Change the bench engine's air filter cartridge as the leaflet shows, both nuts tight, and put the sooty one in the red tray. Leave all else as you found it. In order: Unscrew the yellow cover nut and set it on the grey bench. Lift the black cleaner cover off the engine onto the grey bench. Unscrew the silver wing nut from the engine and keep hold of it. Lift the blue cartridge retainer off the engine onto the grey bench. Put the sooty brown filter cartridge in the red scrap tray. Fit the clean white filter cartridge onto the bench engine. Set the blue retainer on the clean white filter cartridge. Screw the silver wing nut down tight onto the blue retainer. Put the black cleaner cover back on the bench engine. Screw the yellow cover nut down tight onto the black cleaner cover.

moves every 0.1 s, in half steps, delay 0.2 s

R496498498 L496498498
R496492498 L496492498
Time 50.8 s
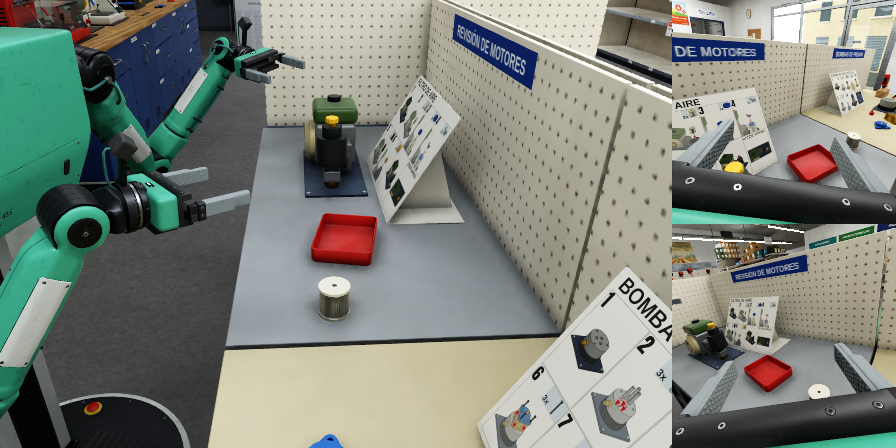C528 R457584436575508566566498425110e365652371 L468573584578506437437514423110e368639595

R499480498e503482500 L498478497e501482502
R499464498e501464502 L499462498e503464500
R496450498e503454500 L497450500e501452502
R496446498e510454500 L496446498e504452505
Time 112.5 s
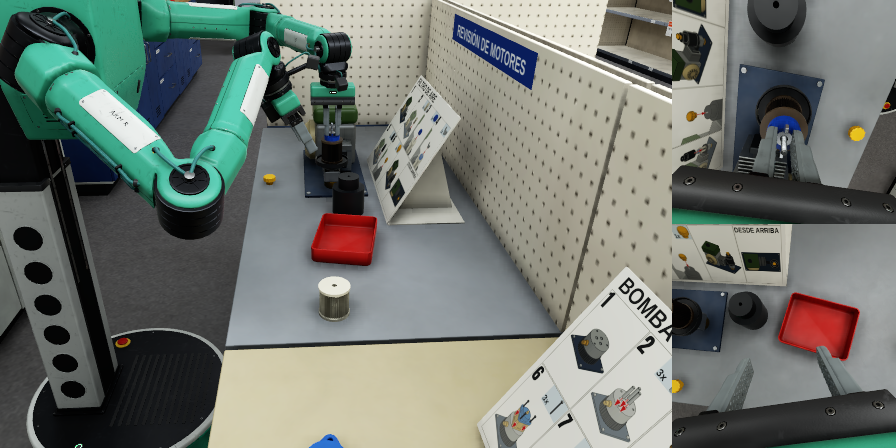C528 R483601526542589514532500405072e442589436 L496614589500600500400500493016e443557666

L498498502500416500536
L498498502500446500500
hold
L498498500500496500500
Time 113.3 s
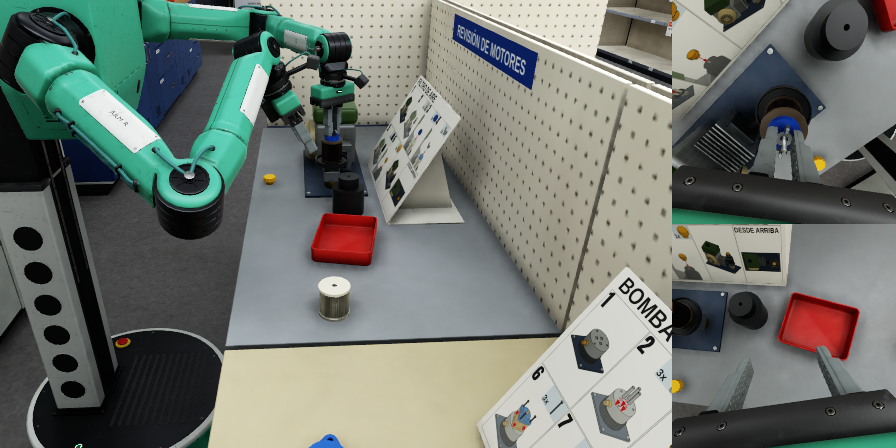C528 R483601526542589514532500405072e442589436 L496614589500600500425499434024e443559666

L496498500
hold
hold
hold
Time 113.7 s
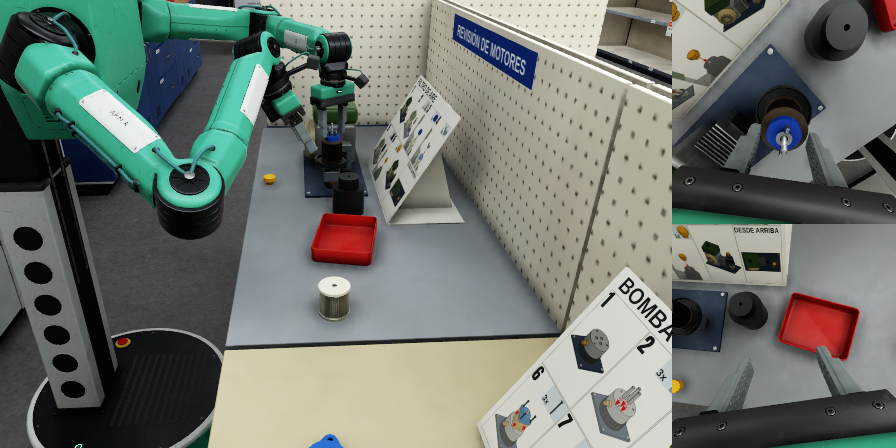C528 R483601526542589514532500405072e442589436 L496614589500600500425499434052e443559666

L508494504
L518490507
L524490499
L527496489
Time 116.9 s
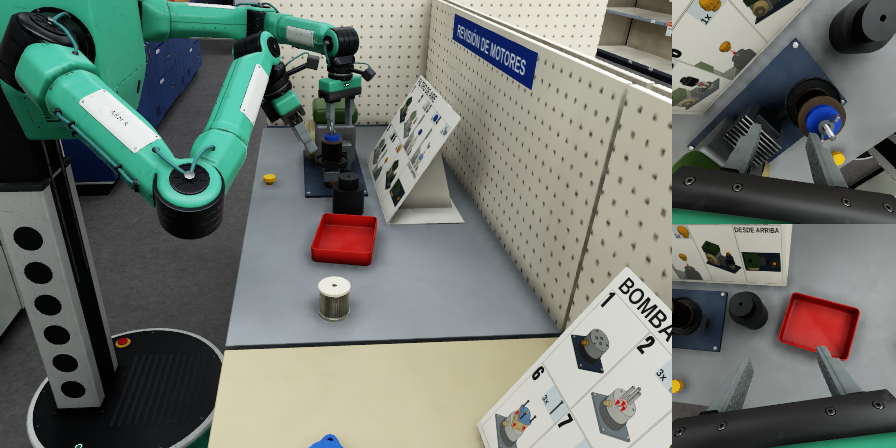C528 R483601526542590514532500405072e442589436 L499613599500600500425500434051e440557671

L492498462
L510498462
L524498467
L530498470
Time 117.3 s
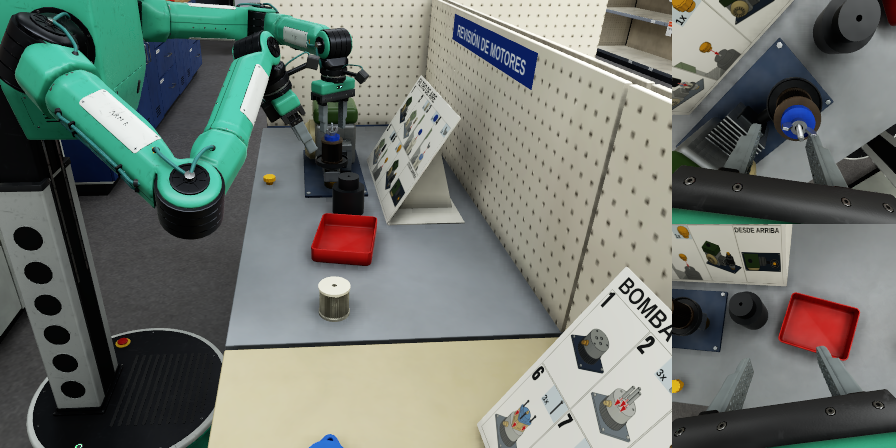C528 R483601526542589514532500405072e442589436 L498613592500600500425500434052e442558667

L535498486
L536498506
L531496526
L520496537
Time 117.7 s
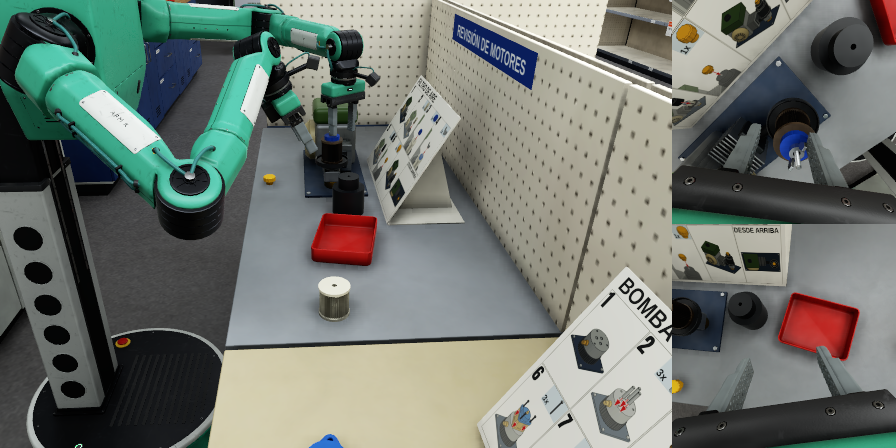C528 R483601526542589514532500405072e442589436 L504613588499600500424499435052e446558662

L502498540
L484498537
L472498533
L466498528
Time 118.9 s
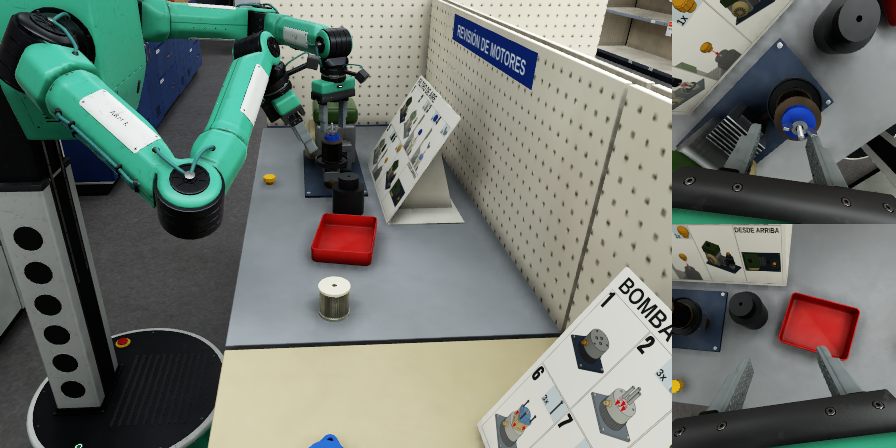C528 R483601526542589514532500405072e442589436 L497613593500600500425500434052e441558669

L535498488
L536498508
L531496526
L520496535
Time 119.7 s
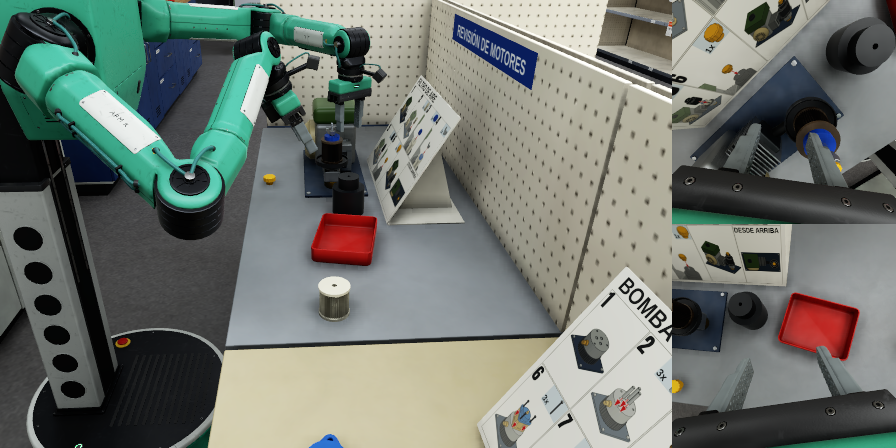C528 R483601526542589514532500405072e442589435 L506612596500600500425500434052e444558665

L461498514
L458498494
L465498476
L476498465
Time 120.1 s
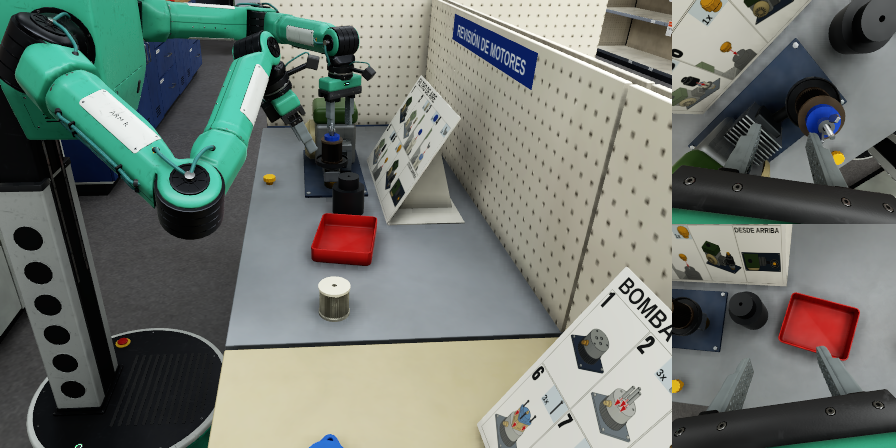C528 R483601526542589514532500405072e442589435 L500612600500600500425500434052e440558670

L492498462
L506500462500504500500
L502502470500516500500
L489506475500534500500e509498486
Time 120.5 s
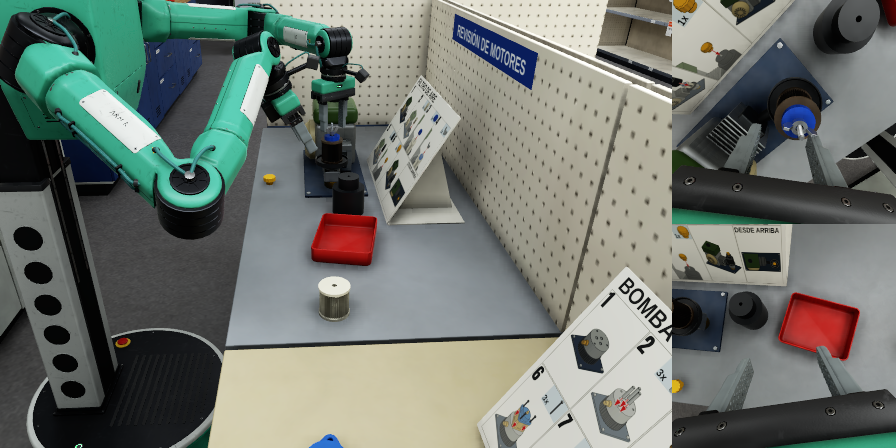C528 R483601526542589514532500405072e442589436 L498612592500600500424500435052e442558667

L487504489500566500500e504494494
L492500496498596500500e502492498
L496498502498610502500
L498498502500606502500
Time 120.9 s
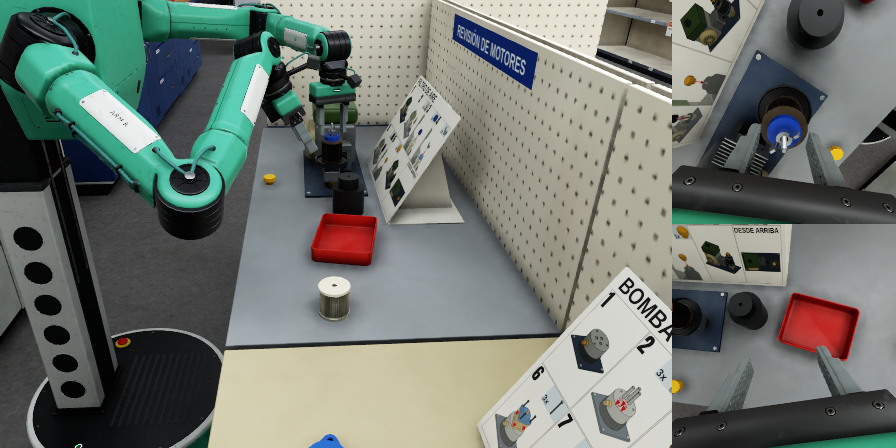C528 R483601526542589514532500405072e442589436 L496613589500600500403500475052e443557666

L500498500500568500500
L498498500500526500500
hold
hold
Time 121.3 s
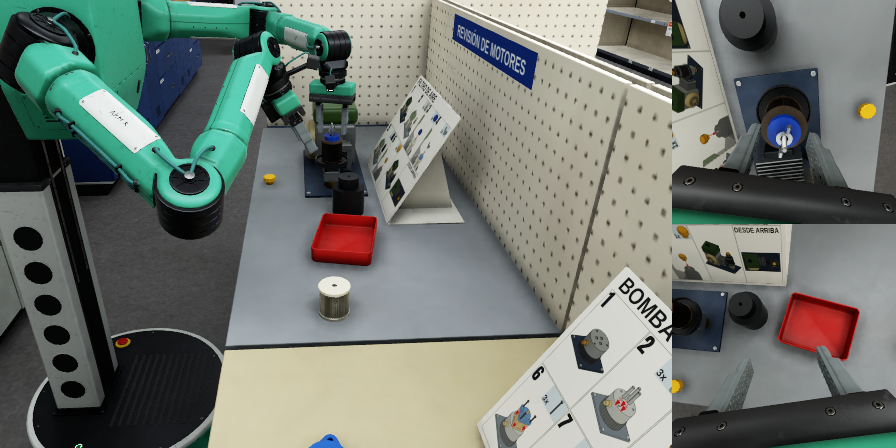C528 R483601526542589514532500405072e442589436 L496613589500600500403500525052e444556666

L498498500500500500460
L498500500500500500460
L498500500500500500461
hold
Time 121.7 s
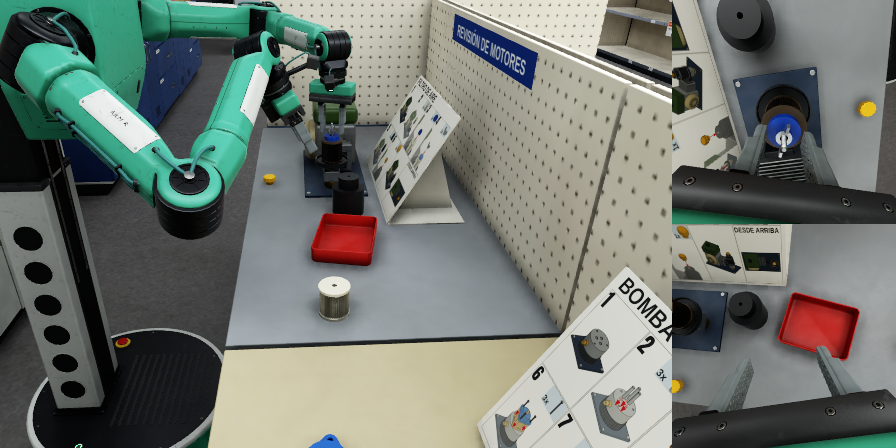C528 R483601526542589514532500405072e442589436 L496613589500600500403500525018e444556666

L498498500
hold
hold
hold
L498498500500492500500
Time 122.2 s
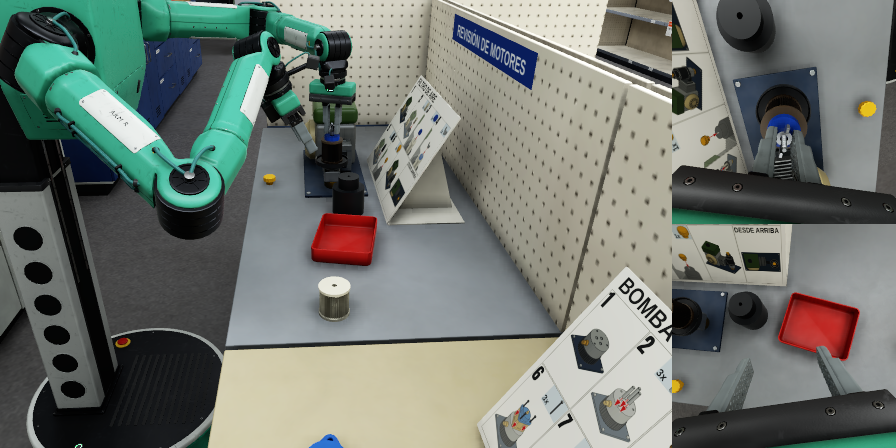C528 R483601526542589514532500405072e442589436 L496613589500600500403500526016e444556666

L498496500500454498500
L498496500500412498500
L498494500500390498500
L498492500500388498500
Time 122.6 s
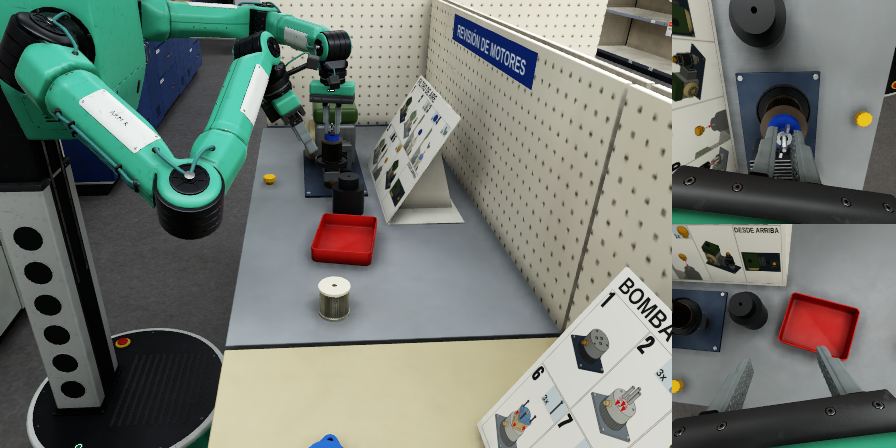C528 R483601526542589514532500405072e442589436 L496613589500600500400500503016e443557666

L498494500502388500500
L498496500502394500500
L498496500500432500500
hold
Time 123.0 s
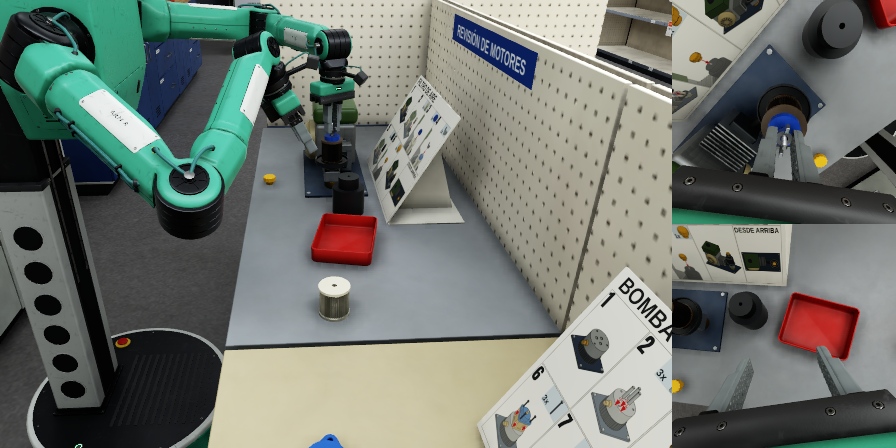C528 R483601526542589514532500405072e442589436 L496612589500600500436500423016e443558665

hold
hold
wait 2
L496500500
hold
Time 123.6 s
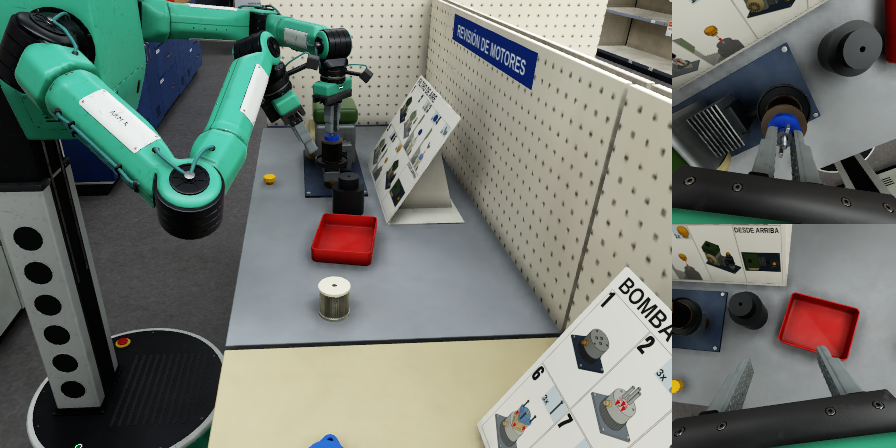C528 R483601526542589514532500405072e442589436 L496612589500600500445499417016e443559666

hold
hold
L498480500
R498498504500500500488 L498462500
R501498522500496500500 L498454500500498498500
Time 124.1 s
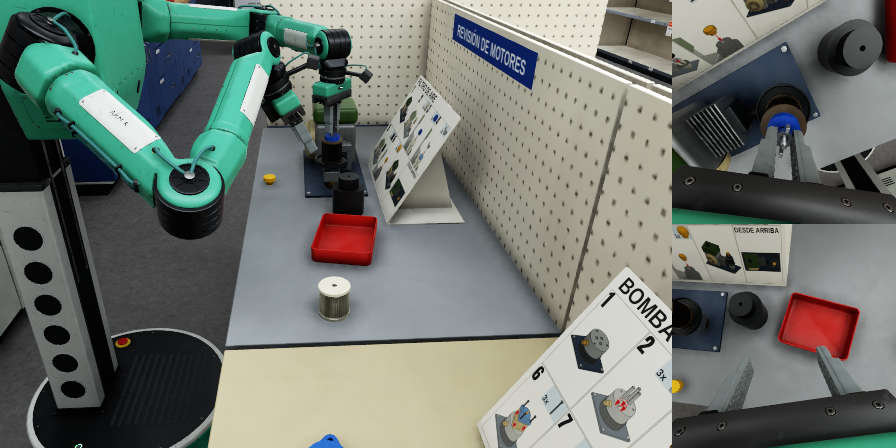C528 R483601526542589514532500405072e442589436 L496612589500600500445499417016e443559666

R504500544500492500500 L498450502502494496500
R506500570500488500500 L497436510503482490500
R509498591502486498500 L493426524503468484500e489460521
R511498601502484498500 L481434551501458480500e467460550
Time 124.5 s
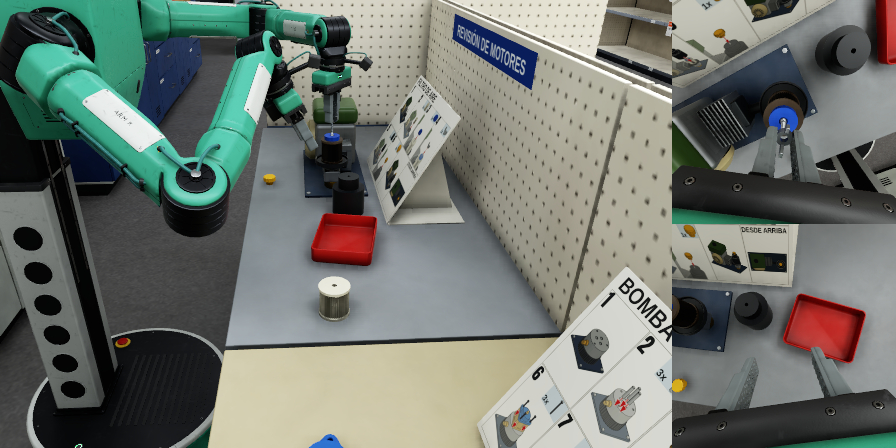C528 R484601530542590515534500406060e444590439 L496604589501600500446501416016e443555666

R510498605502484496500 L470450577501456476500
R508500605502484496500 L461474592499458476500
R510500605502484496500 L459490596497460480500
R513498603502482496500 L459498596497462482500
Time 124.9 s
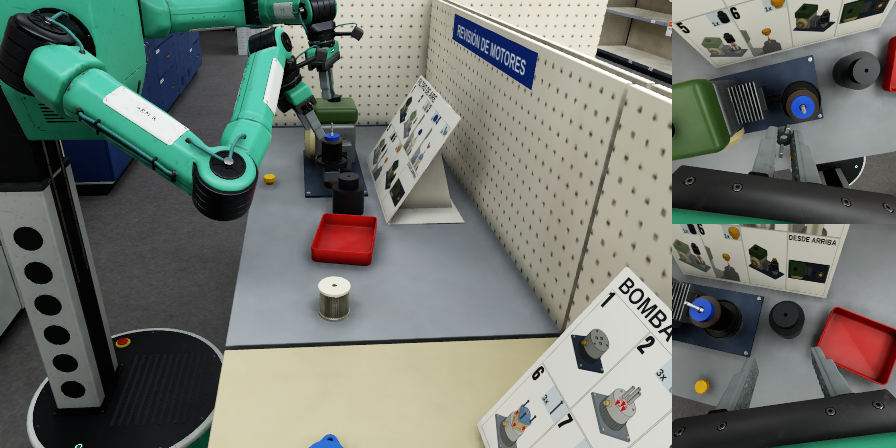C528 R487601553541589521546500411060e454590460 L492590601517598504476508403016e433547680

R513500601502482498500 L459498596497464480500
R513504593502482496500 L457500594495466480500
R514508583502484496500 L457498592493466480500
R515510561502488496500 L461498586493468482500
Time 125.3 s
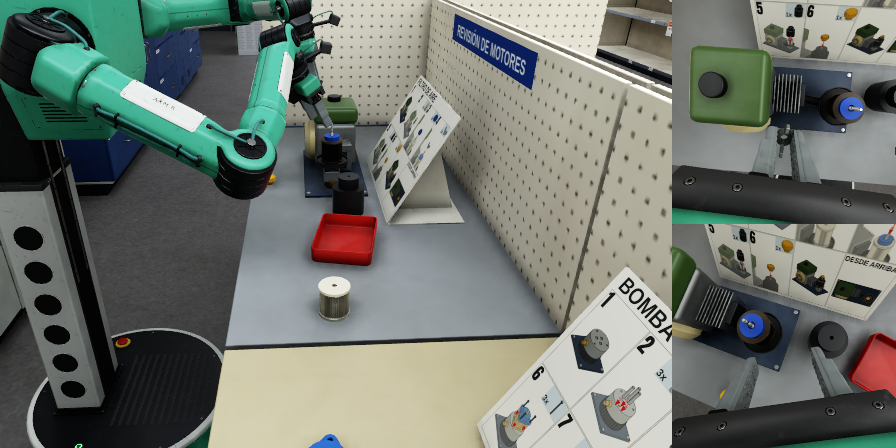C528 R490602575539588527556500417060e458588477 L484590622530595508504507400016e413549697

R514512537 L466498574493472484500
R509508513502498498500 L475496553495480488500
R502502502 L484498533498488492500
L491498514500494496500
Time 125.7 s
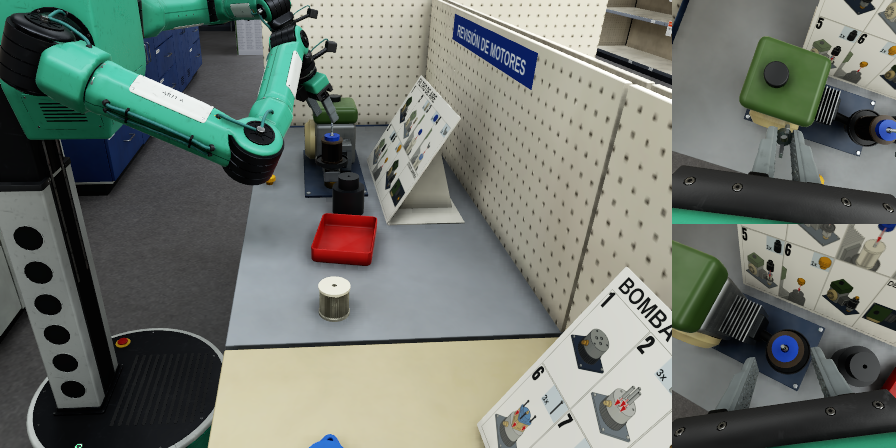C528 R493604587539587530562499422060e459588484 L476590640540591510526499403016e394550706

hold
hold
hold
hold
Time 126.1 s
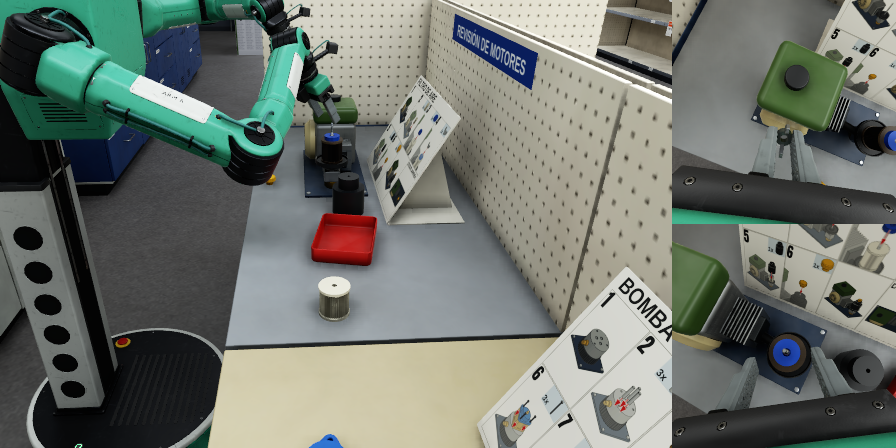C528 R493605587539587531562500422060e459588484 L475590643542590511530498405016e392550707

hold
R498496494 L498496496
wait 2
R496498498
hold
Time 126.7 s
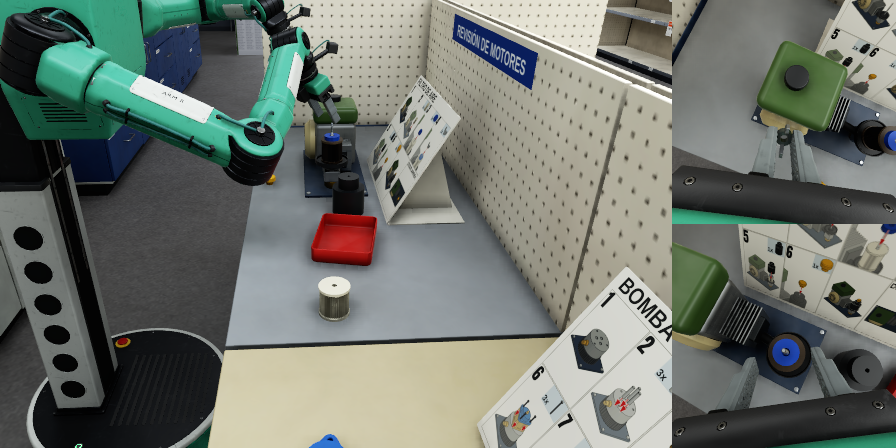C528 R493604587539587531562500422060e459588483 L475590643542590511530498405016e392550707

R498502498
R504518502
R508538506
R512548509
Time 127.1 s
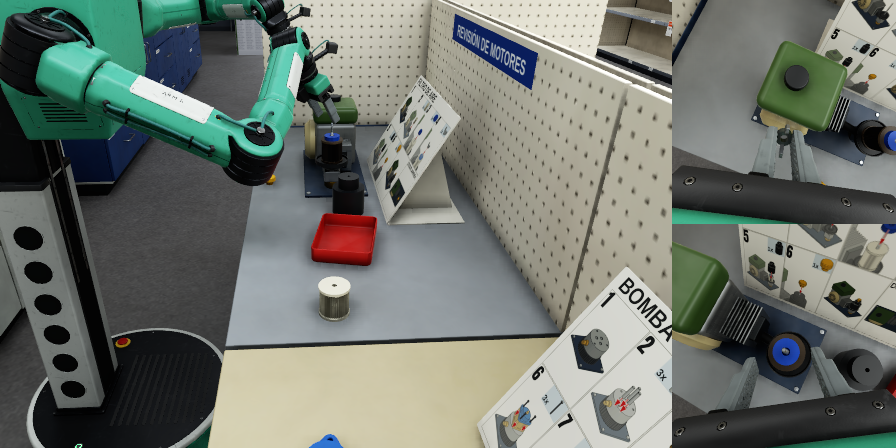C528 R493605587539587531562500422060e459589483 L475590643542590511530498405016e392550707

R512548507
R508538506
R504526502
R502512500
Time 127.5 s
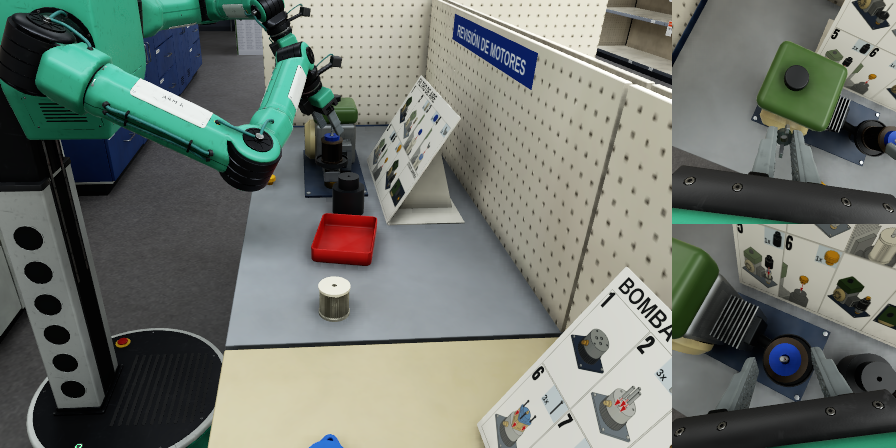C528 R495614589539587531562500422060e457592484 L475590643542590511530498405016e392550707

hold
hold
R498498498500500500460
R498498498500500500460
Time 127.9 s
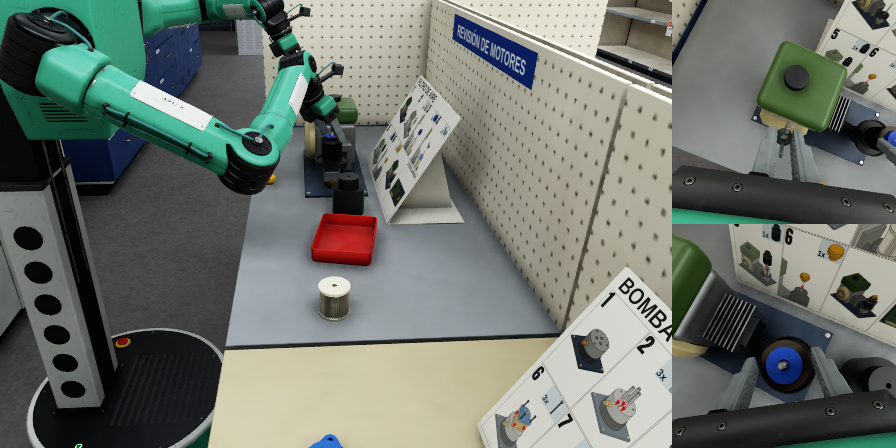C528 R496618590539587531562500422060e456593484 L475590643542590511530498405016e392550707

R498498498500500500460
R496498498500500500462
R496494498
R498478498
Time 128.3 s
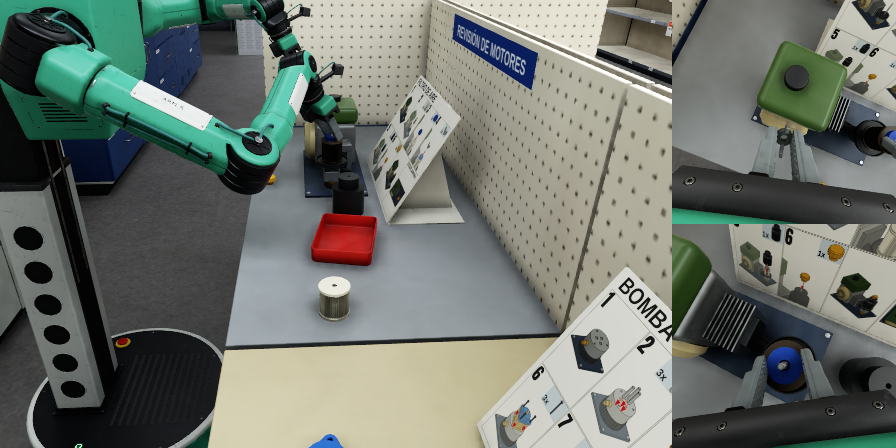C528 R496618590539587531562500422038e457593485 L475590643542590511530498405016e392550707

R498462498
R498452498
R498450498
R498452498
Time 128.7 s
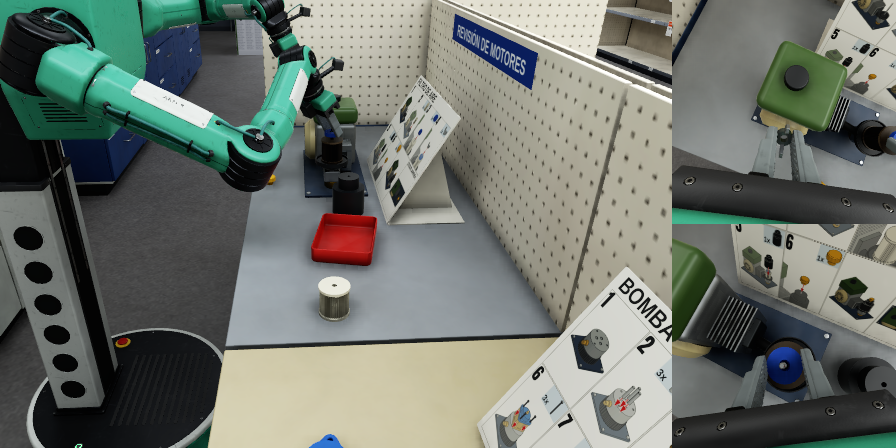C528 R496613590539587531562500422038e458590485 L475590643542590511530498405016e392550707

R496458498
R498472498
hold
R498498498
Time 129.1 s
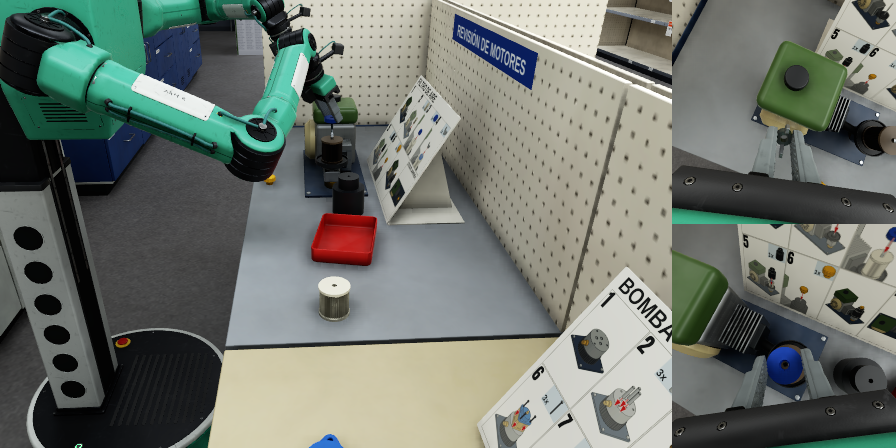C528 R496604590539587531562500422038e460586486 L475590643542590511530498405016e392550707

hold
R494498494
R485496475500502500500
R471496450
R456500426500504500500e483524437
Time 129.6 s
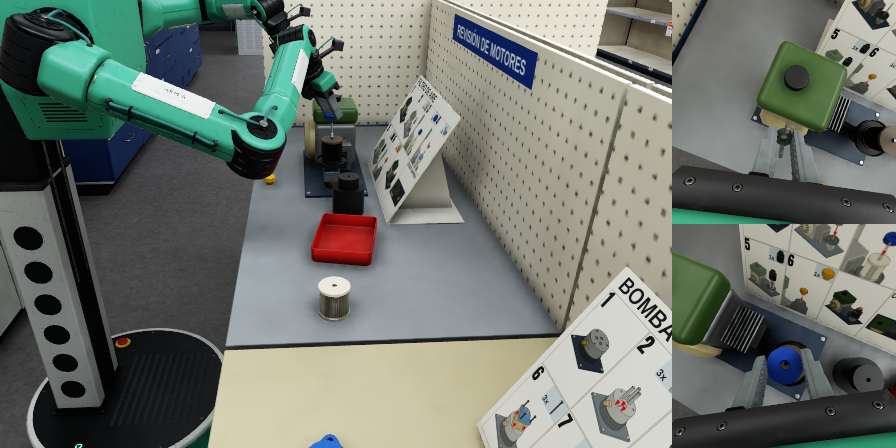C528 R496603589539587531562500422038e460587485 L475590643542590511530498405016e392550707

R447512411
R447532409500504500500
R452554415500506502500 L498498498
R461578434500506502500
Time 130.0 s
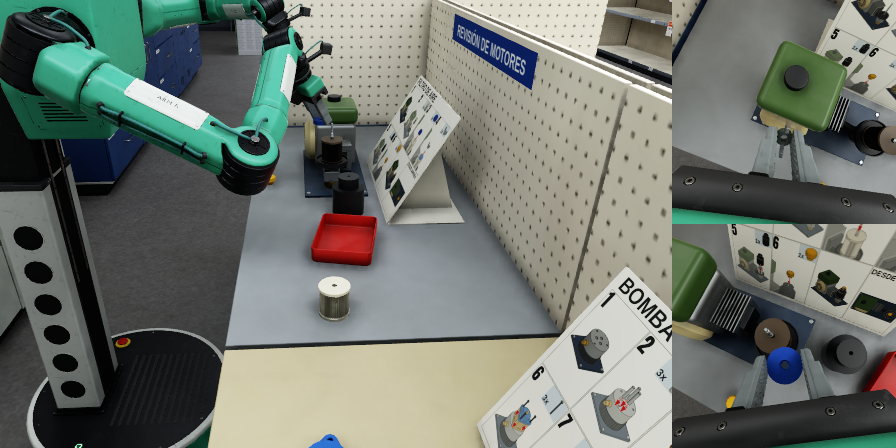C528 R488604576540587530561500421038e457590474 L475590643542590511530498405016e392550707

R472594452500506500500
R483604473
R491610485498504500500
R496610494500504500500
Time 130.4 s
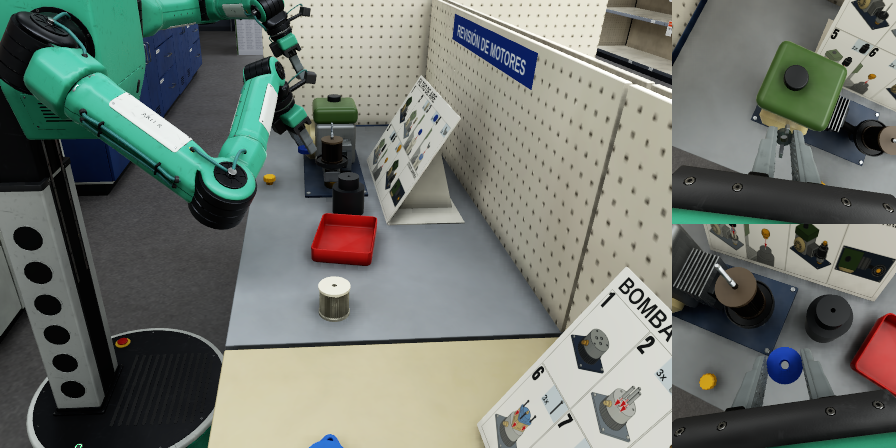C528 R480622561541587528557500418038e445602457 L475590643542590511530498405016e392550707

R498604496500504500500
R498588496
R498568498
R498546498
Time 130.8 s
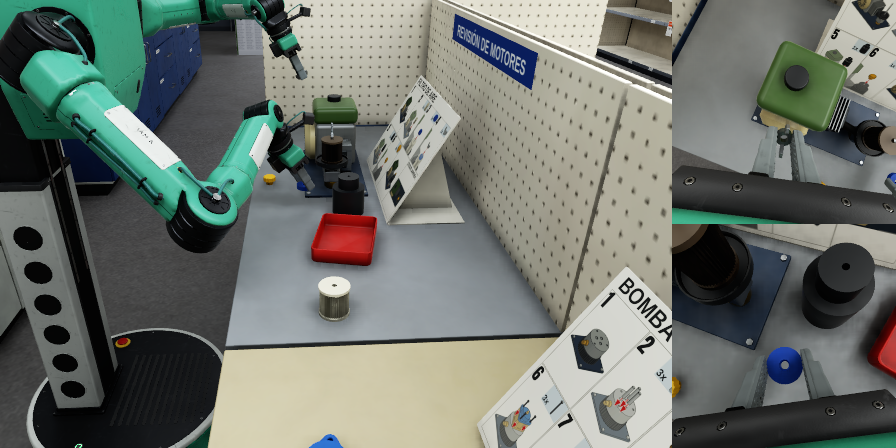C528 R479645560541587527555500416038e438610455 L475590643542590511530498405016e392550707

R498528498
R498512498
R498504498
hold
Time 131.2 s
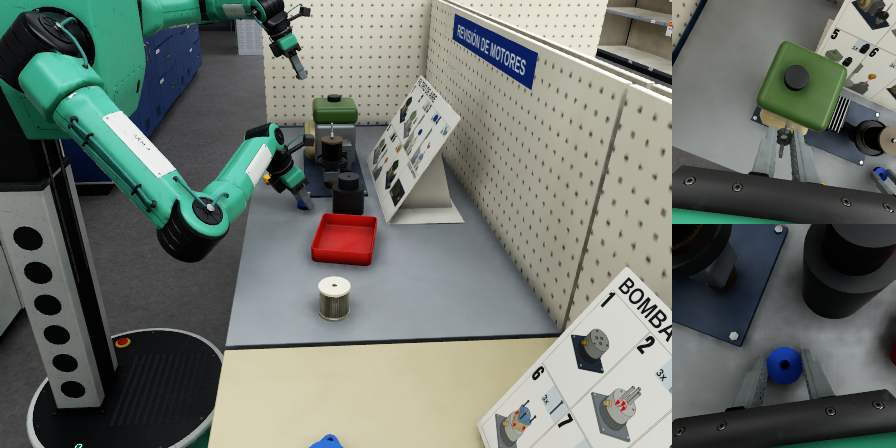C528 R479654560541587527555500416038e436613455 L475590643542590511530498405016e392550707

hold
R498502498500502500523
hold
hold
hold
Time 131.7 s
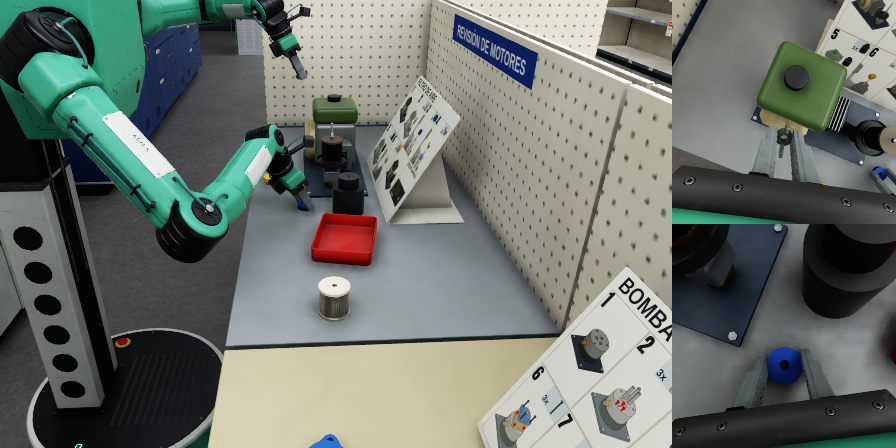C528 R479654560542587527555500416046e435613455 L475590643542590511530498405016e392550707

hold
hold
R492476492
R487450487
R483420489502498500500
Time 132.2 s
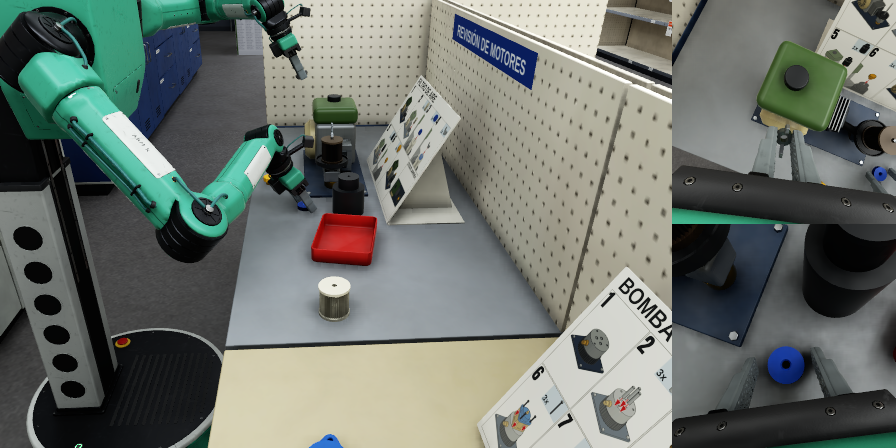C528 R479653560542587526554500416061e436613455 L475590643542590511530498405016e392550707

R484402491e530464494
R490392495500496500500
R496390498
R498392500500496500500
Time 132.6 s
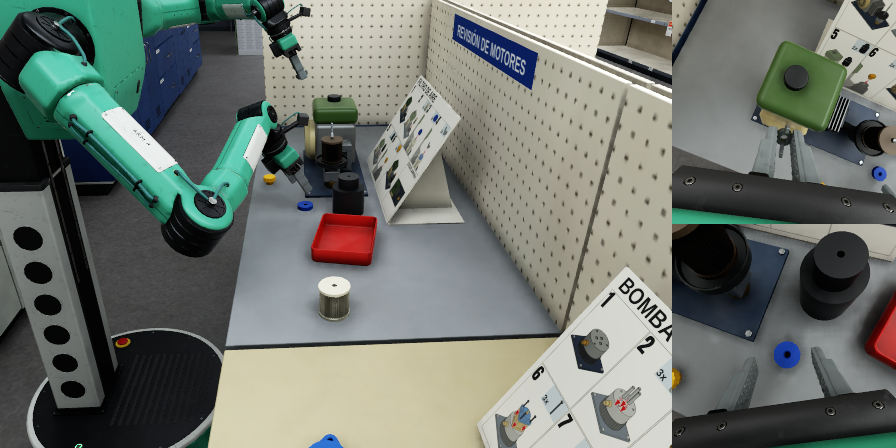C528 R476634558542587528555500417061e441606453 L475590643542590511530498405016e392550707

R500392504500496500518
R507396520500494500500
R518406539500494500500
R531436564500494500500
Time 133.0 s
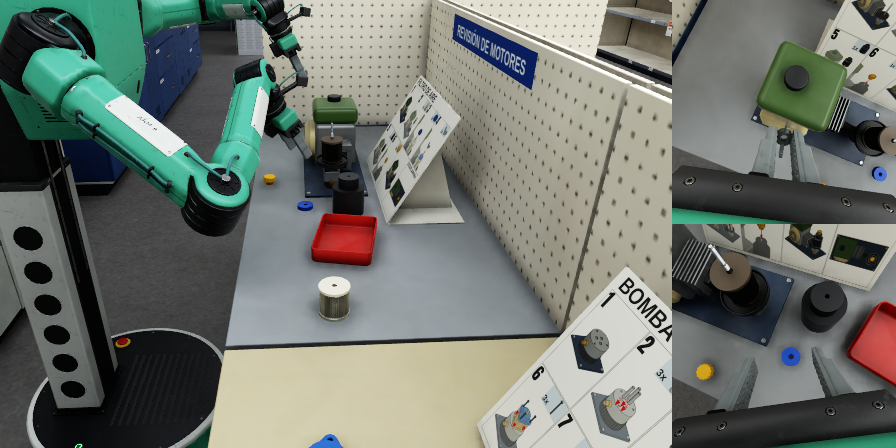C528 R477614559541587529558500418074e447599455 L475590643542590511530498405016e392550707

R540464580500496500500
R542488584500496500500
R542502578
R535512558502498498500
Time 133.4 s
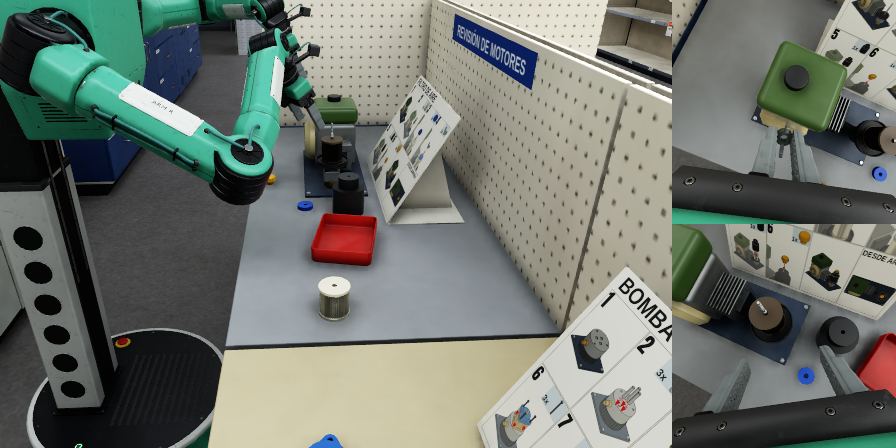C528 R485603576539587530561500421079e457590474 L475590643542590511530498405016e392550707

R524514537502498498500 L498496496500500498500
R511510515
R504502502
hold
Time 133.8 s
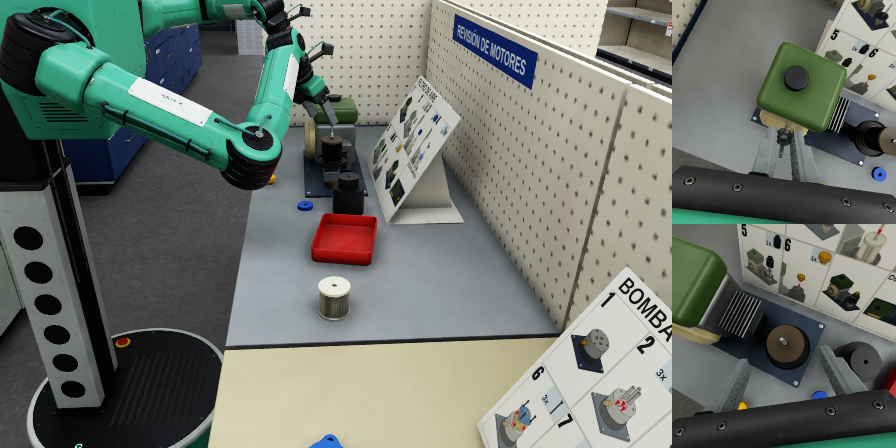C528 R491605585539587531562500422079e458590481 L475590643543590511530498405016e392550707

hold
R506524502
R514548509
R517564511
R517564513
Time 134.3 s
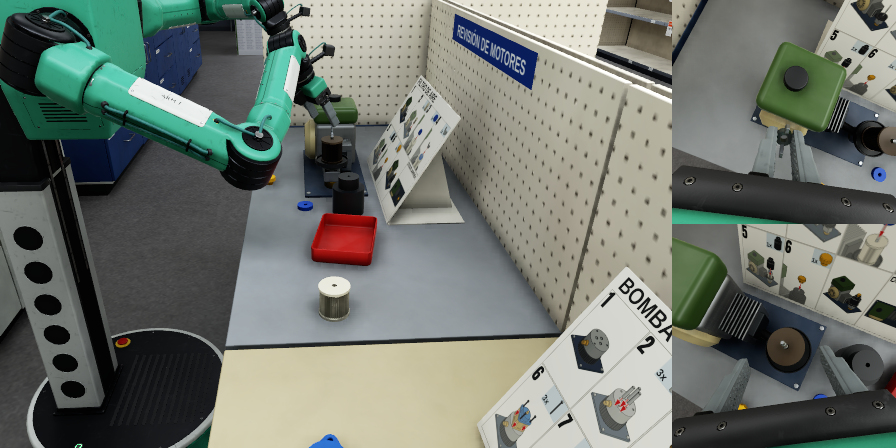C528 R492607586539586531562500422079e458590482 L475590643543590511530498405016e392550707

R515560511
R512550509
R508538506
R506526504
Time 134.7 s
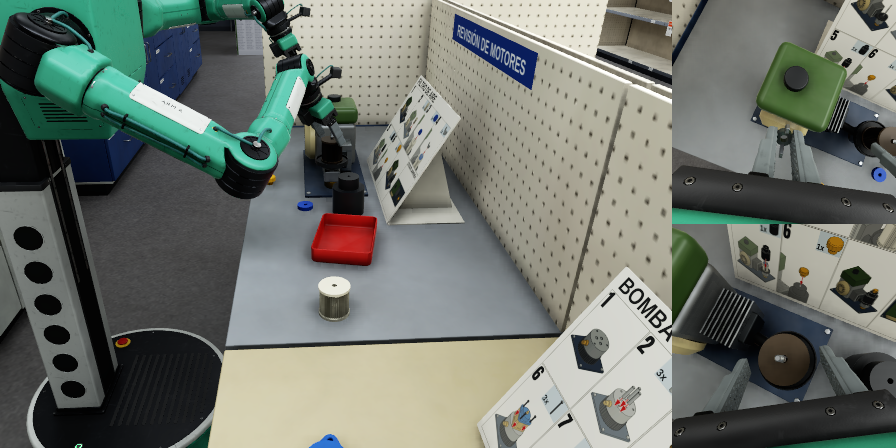C528 R496621589539587531562500422079e455595483 L475590643543590511530498405016e392550707

R502512500
R500502498
hold
R498498498500500498460
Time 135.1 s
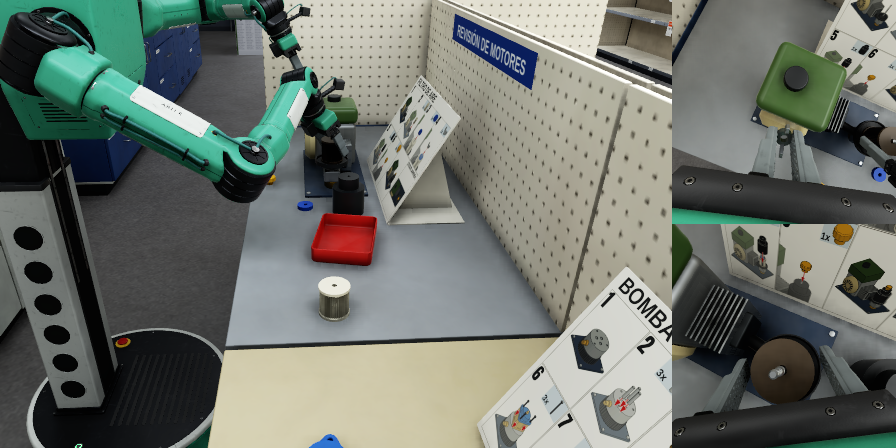C528 R497627590539587531562500422079e454598484 L475590643543590511530498405016e392550707

R498498498500500498460
R498498498500500500460
R498496498500500500460
R498494498500500500490
